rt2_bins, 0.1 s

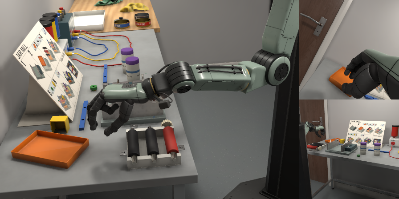R 683 -264 111, 43 -31 -85, 51 -70 51, 22, tips 20 35 149, 31 76 150, 8 77 150, -13 48 80. Base. Camera 1210 492 646, -62 -65 -45, -70 71 -5

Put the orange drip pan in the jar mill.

0 134 119 123 132 140 116 206 128 128 128 128 128 128 128 128 128 128 128 128 128 128 128
